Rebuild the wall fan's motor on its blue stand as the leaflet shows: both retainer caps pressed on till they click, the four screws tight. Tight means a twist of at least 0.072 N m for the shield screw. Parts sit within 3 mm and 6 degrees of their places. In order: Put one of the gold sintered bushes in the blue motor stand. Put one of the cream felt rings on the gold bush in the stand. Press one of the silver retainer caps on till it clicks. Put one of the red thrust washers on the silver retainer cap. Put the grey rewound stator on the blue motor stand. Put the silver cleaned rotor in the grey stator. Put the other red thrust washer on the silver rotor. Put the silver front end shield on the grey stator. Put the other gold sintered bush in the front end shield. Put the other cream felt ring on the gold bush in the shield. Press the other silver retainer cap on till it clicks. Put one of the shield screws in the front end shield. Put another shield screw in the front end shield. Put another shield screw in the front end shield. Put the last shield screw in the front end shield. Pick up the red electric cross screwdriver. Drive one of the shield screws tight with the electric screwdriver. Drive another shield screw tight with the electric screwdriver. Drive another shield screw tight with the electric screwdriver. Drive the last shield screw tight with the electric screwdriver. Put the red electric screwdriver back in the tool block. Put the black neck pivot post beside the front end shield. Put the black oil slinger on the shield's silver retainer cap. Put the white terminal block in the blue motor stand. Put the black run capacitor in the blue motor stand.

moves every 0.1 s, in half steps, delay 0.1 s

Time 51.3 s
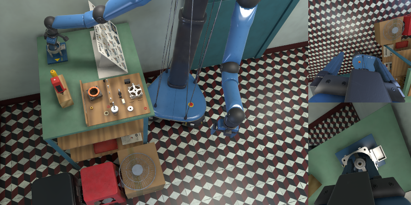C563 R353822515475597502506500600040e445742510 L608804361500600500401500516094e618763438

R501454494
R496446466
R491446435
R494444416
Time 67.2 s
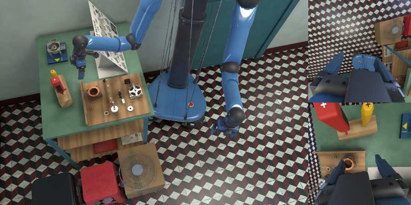C563 R413796445476597490459500591093e490773488 L608804361500600500401500516094e618763438

R556578456503490493500
R551582463503490493500
R540572471501492496500
R525552480500496498500
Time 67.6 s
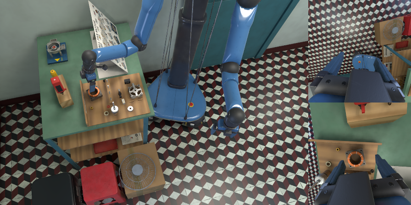C563 R424811437482598491452499588093e496774489 L608804361500600500401500516094e618763438

R514530488500498498500
R506512497
R500502500
hold
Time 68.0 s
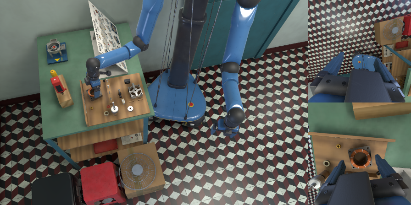C563 R427819434483598491450500587093e498775489 L608804361500600500401500516094e618763438

hold
hold
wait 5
R500522502
R501546504
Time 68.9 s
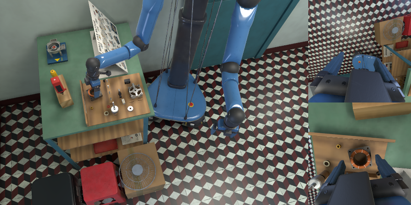C563 R427820434483598491450500587093e498775489 L608804361500600500401500516094e618763438

R501552504
R500546502
R500528502
hold
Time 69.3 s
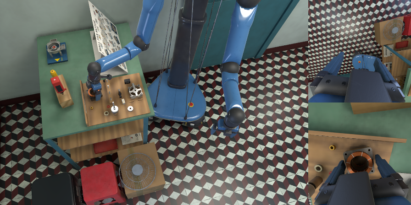C563 R427830435484598491450500587093e499775490 L608804361500600500401500516094e618763438

hold
R502498500500500500460
R502498500500500500460
R500500500500500500460
hold
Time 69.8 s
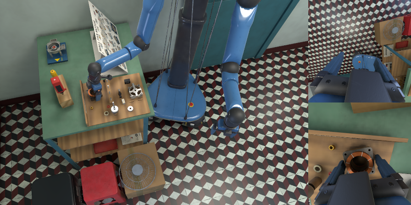C563 R427831434483598491450500587089e499775490 L608804361500600500401500516094e618763438

R500500500500500500460
R500498500500500500460
R500498500500500500490
R500498500500500500490
R500498500500500500490
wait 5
R500484500
R500470500
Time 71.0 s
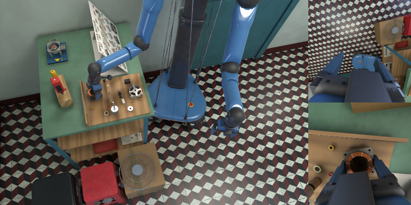C563 R428830435484598491450500587078e499775490 L608805361500600500401500516094e618763438

R498450498
R498430502
R484414511498500502500
R467406522497502505500
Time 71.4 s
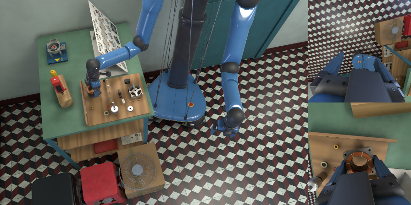C563 R426818435484598491450500587078e497775489 L608805361500600500401500516094e618763438

R455402532495506507500
R448404539495506509500
R445408546495506509500
R442412554495506509500
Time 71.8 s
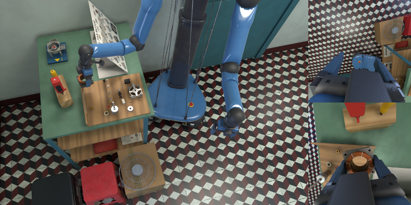C563 R415798443478597488454500589078e491773489 L608804361500600500401500516094e618763438

R441418562497506509500
R441424569497506509500
R440434575497508509500
R440442579499508508500
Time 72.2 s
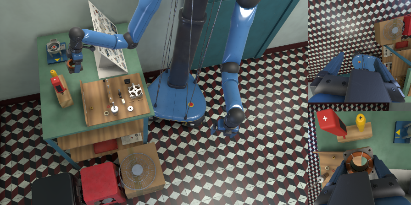C563 R401783458472595487458500591078e481770491 L608804361500600500401500516094e618763438

R441450585501508506500
R441456587501508504500
R442462589503506504500
R444468592504506501500
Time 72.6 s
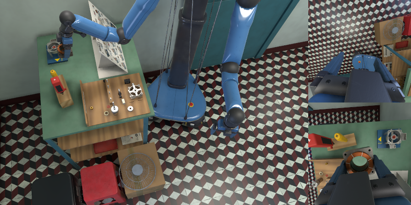C563 R388775477469595490463498593078e471765496 L608804361500600500401500516094e618763438

R445476594502508500500
R445482594502508498500
R442492593503508495500
R441504587501508496500
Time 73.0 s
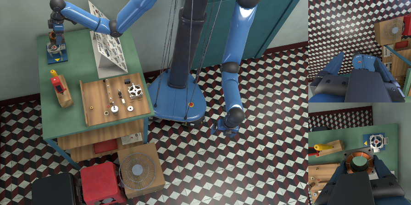C563 R374773498472596494468497595078e460758504 L608804361500600500401500516094e618763438

R441528575501506494500
R441550561501506494500
R448570543501506494500
R456584530499504494500
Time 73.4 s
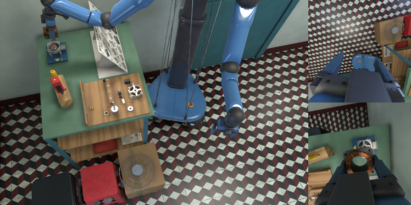C563 R363783511476597495472498596078e453752509 L608804361500600500401500516094e618763438

R466592518499504494500
R476592512501504494500
R487574506
R494550501
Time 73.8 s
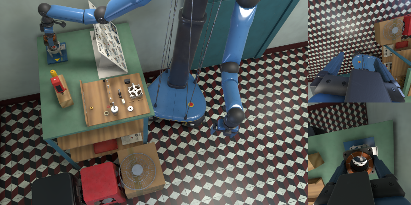C563 R355804515482598496475500597078e447744511 L608804361500600500401500516094e618763438

R500522498
R502500498498500500500
R502490498
hold
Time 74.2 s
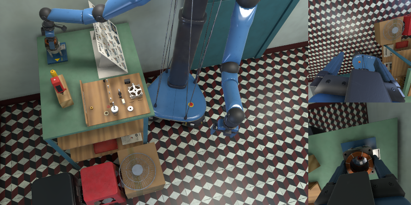C563 R354810515482598495475500597078e444741511 L608804361500600500401500516094e618763438

hold
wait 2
R502490500
hold
R502490500500500502500
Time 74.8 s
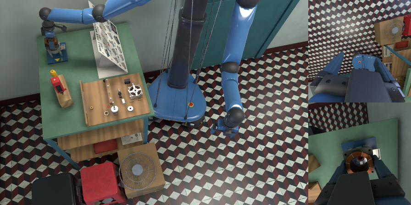C563 R355810515482598495475500597078e445741511 L608804361500600500401500516094e618763438

hold
hold
hold
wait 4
R504504501
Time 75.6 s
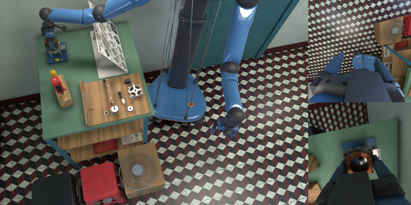C563 R355810515482598495475500597078e445742511 L608804361500600500401500516094e618763438

R504516501
R502516502
R500506502
R502502502
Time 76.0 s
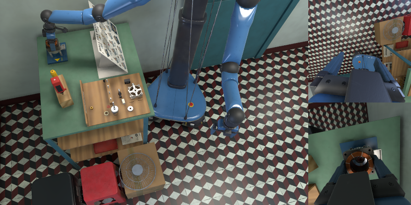C563 R355815515482598495475500597078e444741511 L608804361500600500401500516094e618763438

R502502500
R502502500
R502500500
R502500500
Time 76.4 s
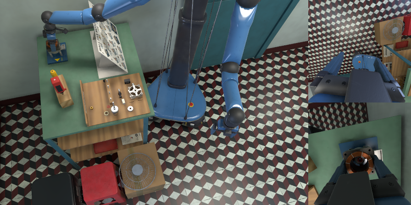C563 R355816515481598495475500597078e444740511 L608804361500600500401500516094e618763438

hold
hold
hold
hold
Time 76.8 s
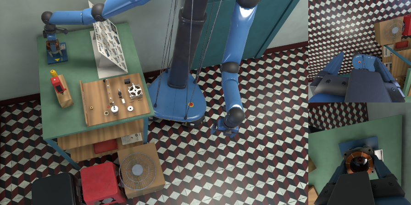C563 R355817515482598495475500597078e443740511 L608804361500600500401500516094e618763438

R500498500500500500510
hold
hold
hold
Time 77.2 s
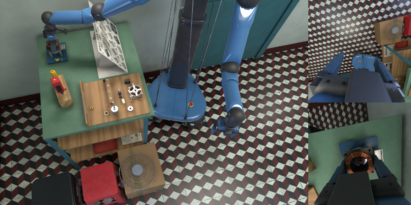C563 R355817515482598496475500597078e443739511 L608804361500600500401500516094e618763438

hold
hold
R502494502
R500466502
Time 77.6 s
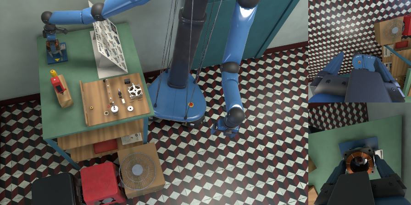C563 R355816515481598495475500597088e443740511 L608805361500600500401500516094e618763438

R502438500
R502434500
R502440500
R502444500
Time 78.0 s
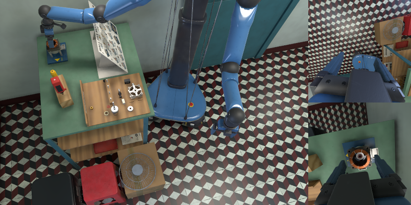C563 R355802515481598496475500597088e445743511 L608805361500600500401500516094e618763438

R504444499
R520434497500500502500
R541424491499500506500
R556420483499500508500
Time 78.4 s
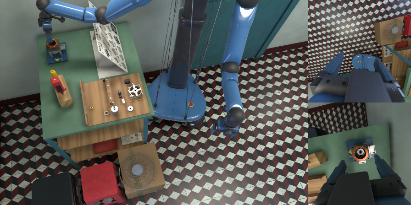C563 R359788514479598495475499597088e450748511 L608804361500600500401500516094e618763438

R562422473499500508500
R568438458499500508500
R571462441497498507460
R571486427497498507460
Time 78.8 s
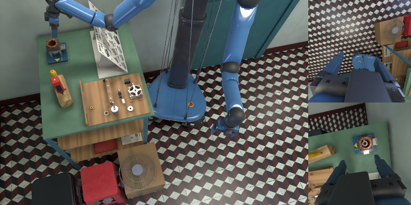C563 R372775507472596495475498597088e457755508 L608804361500600500401500516094e618763438

R568504420497500507460
R567514416494500503500
R565516414494500503460
R565520414494500503465
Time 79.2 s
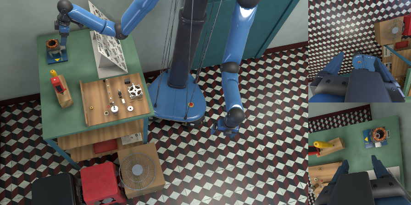C563 R389776487468594492475500597057e473766500 L608804361500600500401500516094e618763438

R565522414494498501500
R563522415494498499500
R563520415495500497500
R563520415495500495500
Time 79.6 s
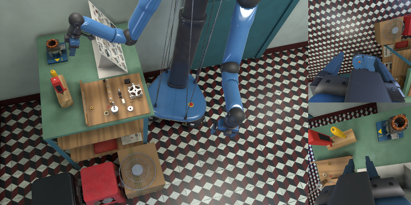C563 R403781468468594488475503597036e484772495 L608804361500600500401500516094e618763438

R563522416495498495500
R563524416495498495500
R563526416497500492500
R563526418499500492500
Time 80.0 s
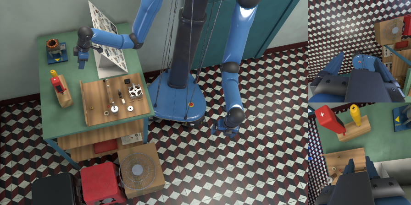C563 R417786449472595486475507596036e492774491 L608804361500600500401500516094e618763438

R563526418499498492500
R565526418498498490500
R568524420500500490500
R570520423501500492500
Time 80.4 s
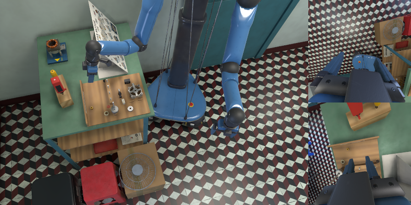C563 R432792431478597486475508596036e496774486 L608804361500600500401500516094e618763438

R573514425503500493500
R575506425503500493500
R577500426503500493500
R576496431
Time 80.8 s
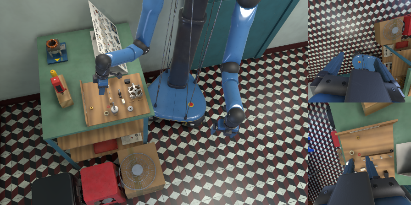C563 R448794415482598489476507597036e500773479 L608804361500600500401500516094e618763438

R569494438502498498500
R551492453
R532498470502500498500
R514526488509500494500
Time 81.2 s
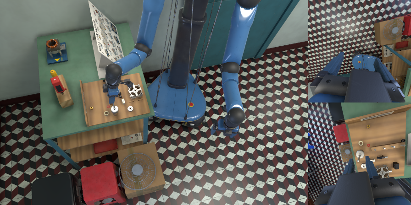C563 R459793404483598490475506597036e501772474 L608805361500600500401500516094e618763438

R504548497515500491500
R498536500509500492500
R498512500
R500500502500500500500
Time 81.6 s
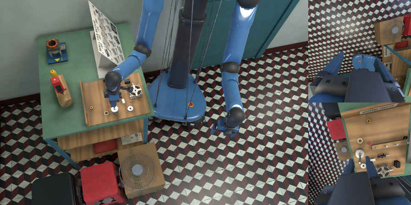C563 R460800403488599497475500597036e501771472 L608805361500600500401500516094e618763438

hold
hold
hold
hold
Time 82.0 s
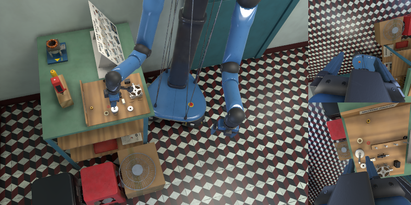C563 R461800404488599497475500597036e501771472 L608804361500600500401500516094e618763438

hold
hold
R500526500
R500554498
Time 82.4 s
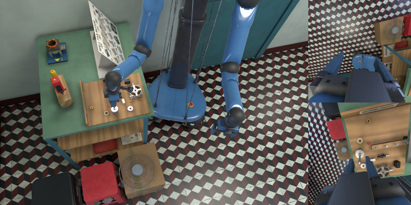C563 R460801403488599497475500597036e501771472 L608804361500600500401500516094e618763438

R500562498
R500552500
R500530500
hold
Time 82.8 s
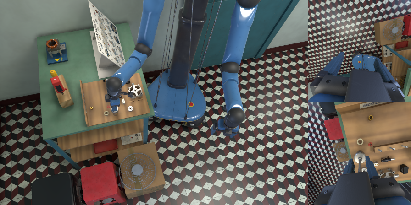C563 R460813403488599497475499597036e502772474 L608804361500600500401500516094e618763438

hold
R500500502500500500464
hold
R500500500
hold
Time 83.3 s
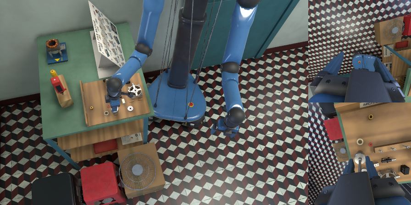C563 R460813403488599497475500597036e502772475 L608804361500600500401500516094e618763438

hold
hold
hold
hold
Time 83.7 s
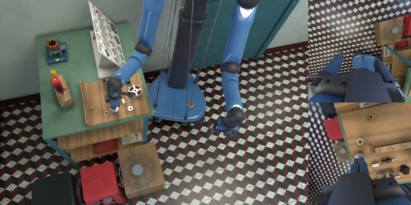C563 R460813403488599497475500597008e502772475 L608804361500600500401500516094e618763438

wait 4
R500500502
hold
hold
R500478502
R500456502
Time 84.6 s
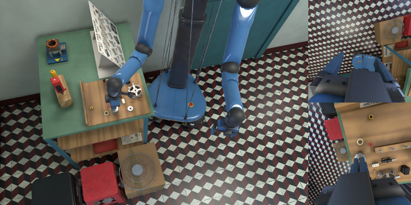C563 R460813403488599497475500597008e502772475 L608804361500600500401500516094e618763438

R500444500
R500446500
R500464500
hold
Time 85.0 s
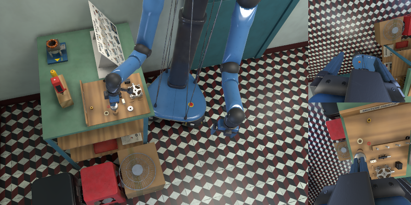C563 R460802403488599497475500597008e501771472 L608804361500600500401500516094e618763438

hold
hold
R468500528
R434502556498502500500
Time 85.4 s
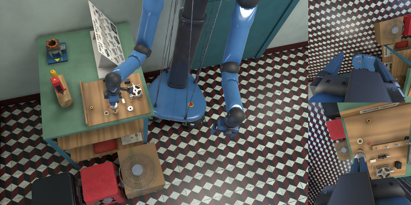C563 R458802405488599497475499597008e500771473 L608805361500600500401500516094e618763438

R420498570498504500500
R417490573498506502500
R419484576498506502500
R426478579497506505500
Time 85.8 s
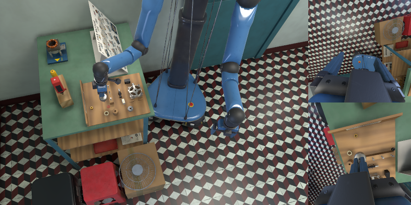C563 R439801421487599496479501598008e496772480 L608804361500600500401500516094e618763438

R428472581497508507500
R430468581495508509500
R432464580495508509500
R435464582496508511500
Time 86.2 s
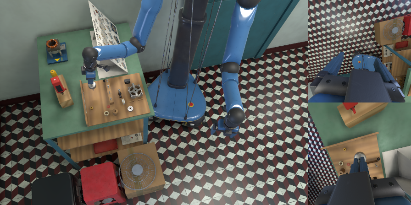C563 R426796437482598493484504599008e493773485 L608805361500600500401500516094e618763438

R435462584496508511500
R437462585498508511500
R437460585498508512500
R437460585498508512500
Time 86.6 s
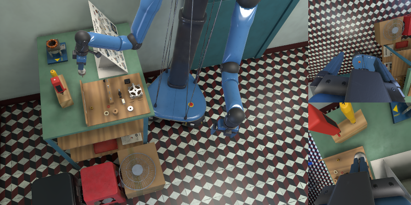C563 R409787458473596492490506599008e487772491 L608804361500600500401500516094e618763438

R438460587500510512500
R440464587502510510500
R440466587503508506500
R440468589505508503500
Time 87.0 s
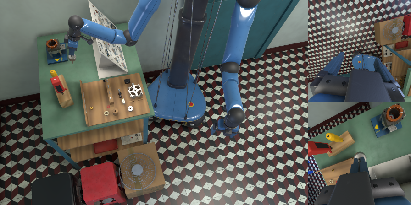C563 R396780477467594494496505600008e479770496 L608804361500600500401500516094e618763438

R438470589504508499500
R438474587503508495500
R435480586503508493500
R433488584504506489500
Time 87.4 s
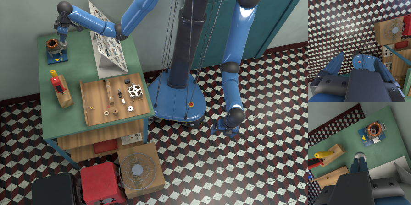C563 R381775497470595499502502600008e466763502 L608804361500600500401500516094e618763438

R428498577504506485500
R424510567501506484500
R425526549500504486500
R426538533500500488500
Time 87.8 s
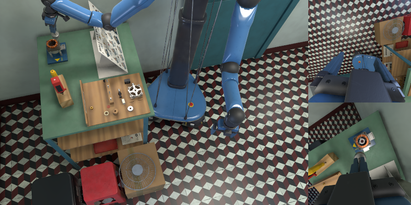C563 R365778512482598501506500600008e450749508 L608804361500600500401500516094e618763438

R439538520500500490500
R452530514501500492500
R471518507
R490504500
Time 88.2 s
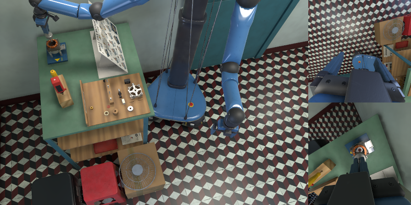C563 R354785516488599501506500600008e440735510 L608804361500600500401500516094e618763438

hold
hold
hold
hold
